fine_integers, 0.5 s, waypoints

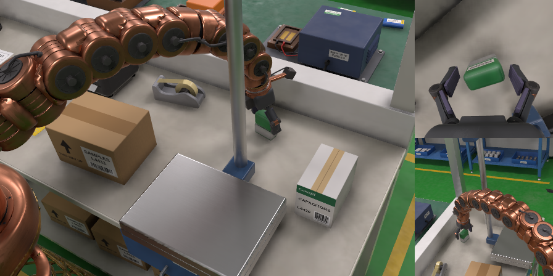R 692 -352 50, 17 -10 -98, -50 -86 0, 86. Camera -128 -761 919, 56 42 -71, 53 -85 -8
69239,-35191,5048,29672,-8034,2950,8602

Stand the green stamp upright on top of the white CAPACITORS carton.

69254,-35251,5033,29665,-8018,2983,4248
